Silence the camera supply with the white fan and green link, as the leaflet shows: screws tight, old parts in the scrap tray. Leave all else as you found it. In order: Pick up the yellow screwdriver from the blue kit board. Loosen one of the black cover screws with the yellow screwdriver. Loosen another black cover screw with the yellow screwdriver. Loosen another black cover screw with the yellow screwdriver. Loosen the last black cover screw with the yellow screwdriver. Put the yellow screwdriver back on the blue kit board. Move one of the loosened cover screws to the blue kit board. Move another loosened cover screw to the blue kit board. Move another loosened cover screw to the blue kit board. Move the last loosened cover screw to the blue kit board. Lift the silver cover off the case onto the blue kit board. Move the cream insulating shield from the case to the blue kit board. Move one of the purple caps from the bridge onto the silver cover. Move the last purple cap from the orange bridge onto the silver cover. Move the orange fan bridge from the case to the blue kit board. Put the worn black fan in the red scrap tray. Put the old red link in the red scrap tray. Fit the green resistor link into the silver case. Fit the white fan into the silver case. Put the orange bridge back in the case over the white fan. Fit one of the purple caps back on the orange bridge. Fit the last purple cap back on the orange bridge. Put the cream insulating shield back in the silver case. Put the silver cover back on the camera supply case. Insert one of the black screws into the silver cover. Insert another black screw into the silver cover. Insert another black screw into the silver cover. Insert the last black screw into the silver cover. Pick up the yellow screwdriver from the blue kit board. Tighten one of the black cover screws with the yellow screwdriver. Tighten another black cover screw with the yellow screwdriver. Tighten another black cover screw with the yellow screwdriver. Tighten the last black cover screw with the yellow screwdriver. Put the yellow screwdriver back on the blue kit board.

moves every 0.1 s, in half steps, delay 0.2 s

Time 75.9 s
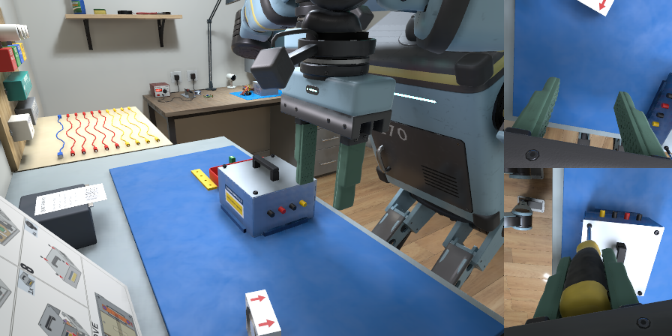C524 R526535393502600499432501427028e501507461 L519545333499600501452499587055e594501316

R498504500498382502500
R498504500500382502500
R498504500500384502500
R498506500500388500500e500504498
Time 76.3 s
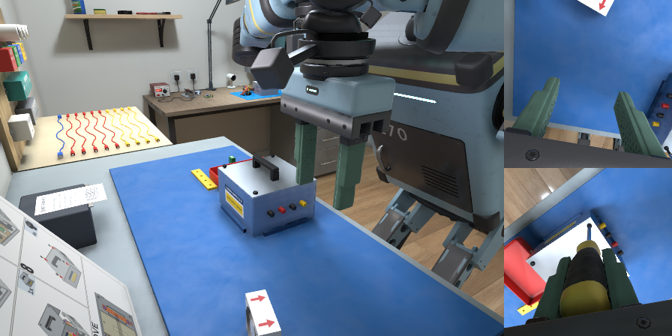C524 R526535393502600501524500403028e500511459 L519545333499600501452499587055e594501316

R498506500500390500500
R498506500500410502500e501486506
R498506500500452502500
R498506500500484500500
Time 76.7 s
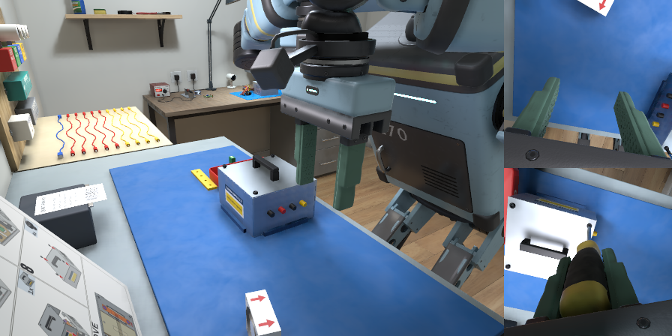C524 R526535393500600502589501455028e501513457 L519545333499600501452499587055e594502316

hold
hold
R500496500e501488506
R500490500500508500500e505474507
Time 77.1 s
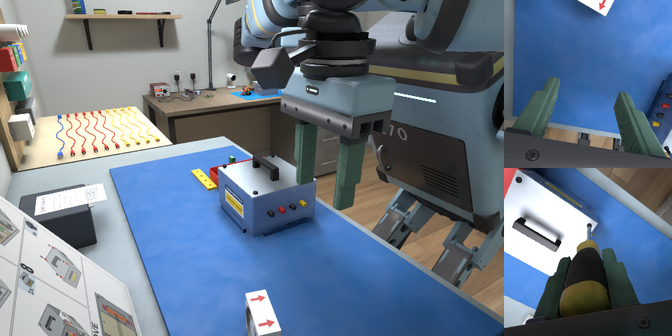C524 R526535393500600502597501475028e501511458 L519545333499600501452499587055e594501316

R500488500500550500500
R500494500500594500500
R500498498500614500500
R500500500500616500500
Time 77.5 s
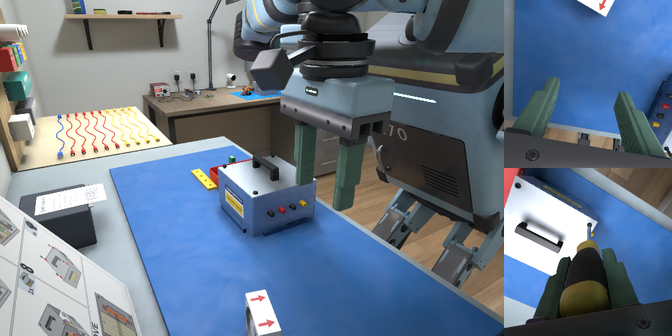C524 R526534393500600502591501460028e502507459 L519545333499600501452499587055e594501316

R500500500500616500500e504474515
R500500500500618500500
R502498500500618498500
R502500498500616498500
